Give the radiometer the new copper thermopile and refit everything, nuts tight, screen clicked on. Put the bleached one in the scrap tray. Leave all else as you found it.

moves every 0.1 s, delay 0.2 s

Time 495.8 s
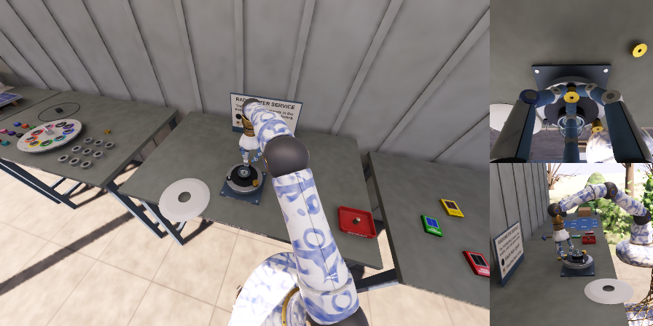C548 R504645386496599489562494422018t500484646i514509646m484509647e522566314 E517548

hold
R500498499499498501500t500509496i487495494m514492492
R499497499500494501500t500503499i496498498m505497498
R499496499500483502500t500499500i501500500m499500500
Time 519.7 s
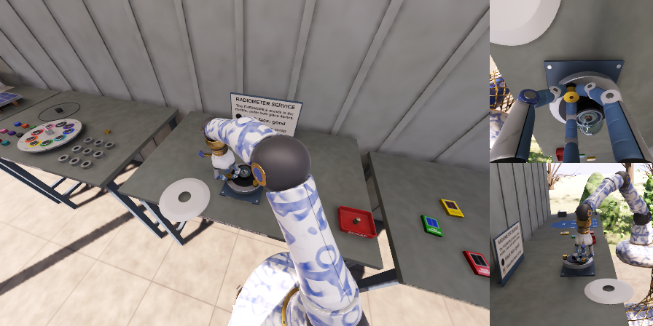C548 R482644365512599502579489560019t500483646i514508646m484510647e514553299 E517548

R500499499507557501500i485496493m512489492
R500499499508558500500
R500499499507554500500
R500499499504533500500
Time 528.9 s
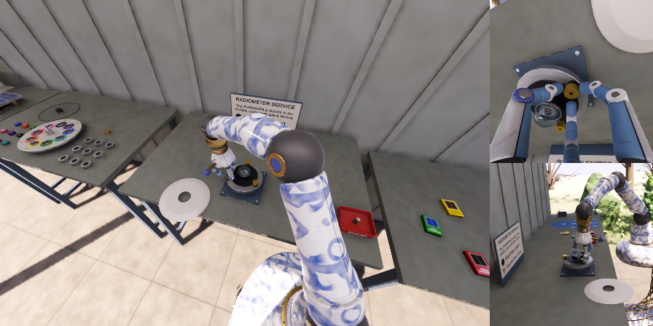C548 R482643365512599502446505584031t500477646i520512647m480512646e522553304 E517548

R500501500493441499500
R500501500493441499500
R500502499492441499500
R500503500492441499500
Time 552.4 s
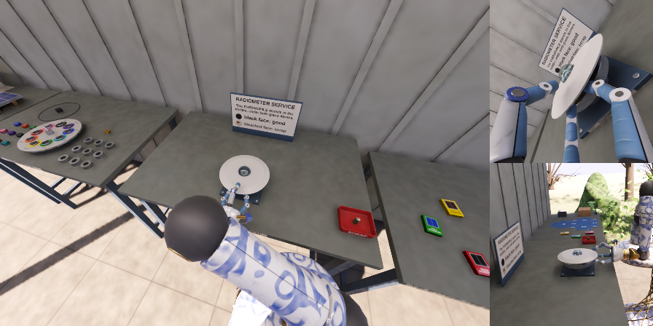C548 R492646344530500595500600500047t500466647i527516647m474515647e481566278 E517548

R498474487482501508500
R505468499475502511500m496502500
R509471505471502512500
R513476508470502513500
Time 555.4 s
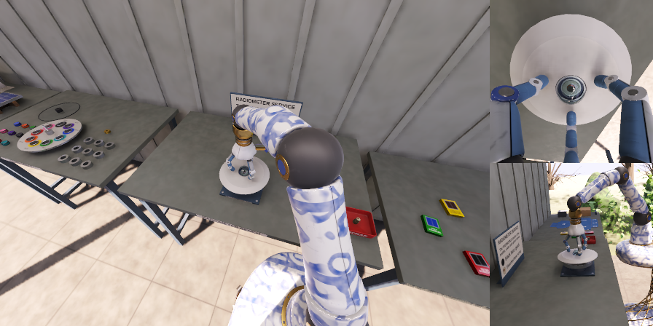C548 R499638369500600500448500415080t500452647i541524647m458524647e524547297 E517548

R501508500
R500509500
R500510500
hold
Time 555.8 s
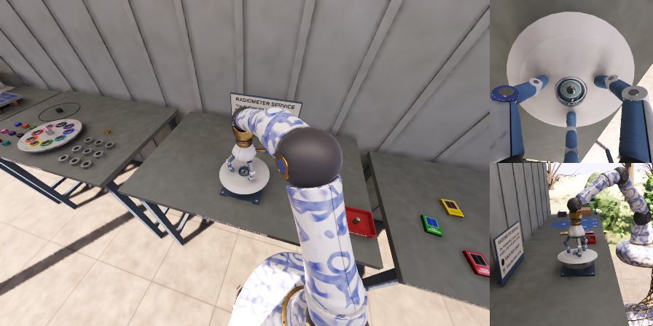C548 R499640369499600500448500415080t500452647i541524646m458524646e524548298 E517548

Ri501500501
Rt500501500
R500508500
R500506500
R500503500
R500496500m500501502
R501488500i501501501
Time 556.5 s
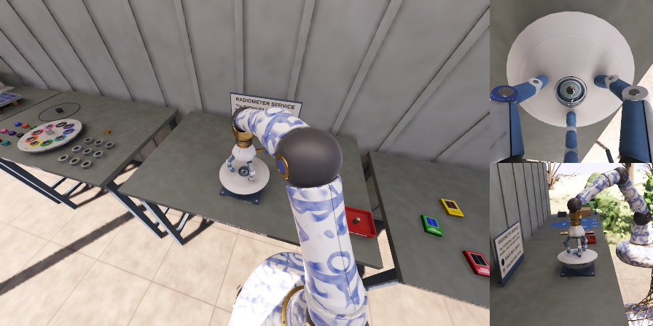C548 R499640369499600500447500415080t500451647i541524646m458524646e524548298 E517548

R501478500
R501471499i499500500m500500499
R504461495m500499499
R509453488
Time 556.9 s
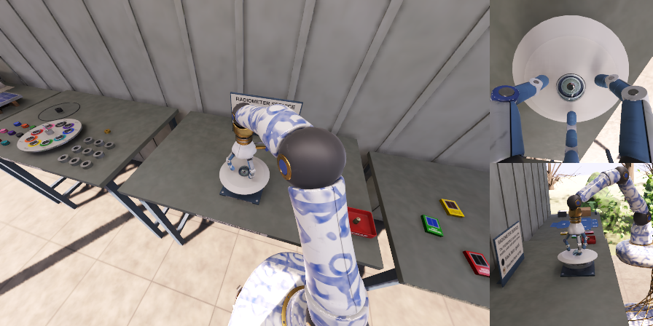C548 R499636369500600500448500415081t500452647i542524647m458525648e525547296 E517548

R520460474
R531474461
R536482455
R536484455
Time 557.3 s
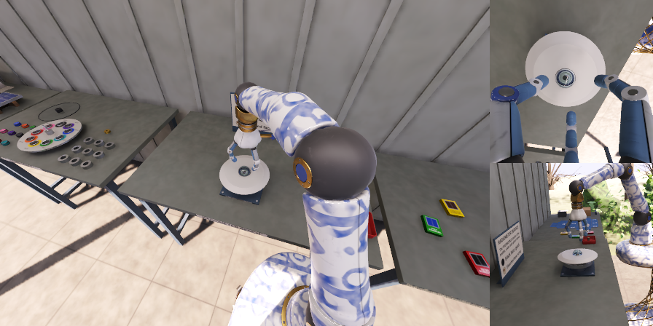C548 R502619365500600501447501415080t500452647i542524647m458524647e530540287 E517548

R531486461
R524489470
R517493479
R511496485
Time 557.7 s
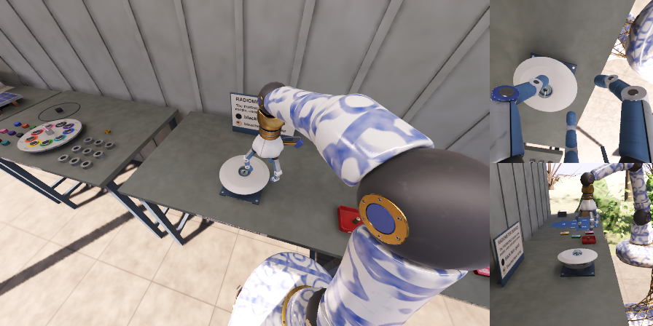C548 R518610345500600501448501415080t500452647i542524647m458524647e539532267 E517548

R506498493
hold
hold
hold
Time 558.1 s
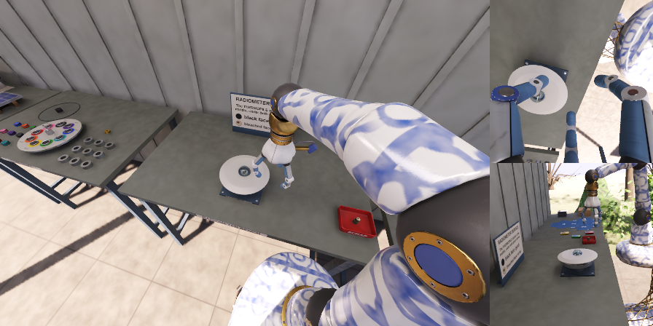C548 R523608338500600501448501415080t500452647i542524647m458524647e542530260 E517548

hold
hold
hold
hold
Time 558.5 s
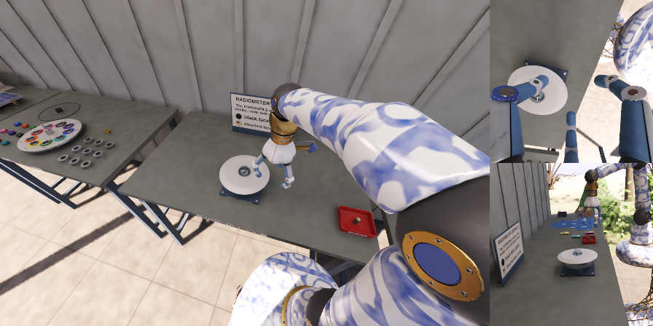C548 R524608338501600500448501415080t500452647i542524647m458524647e541530260 E517548

hold
hold
hold
hold
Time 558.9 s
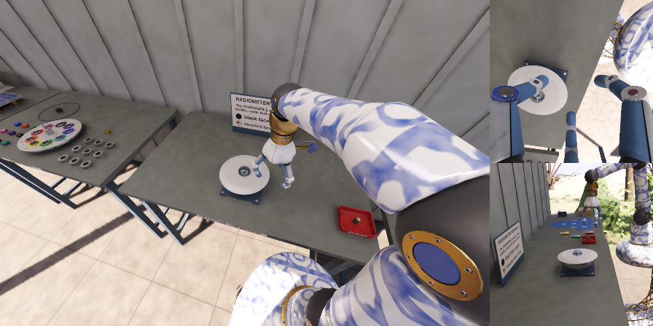C548 R524608338501600500448501415080t500452647i542524647m458524647e541530260 E517548

done
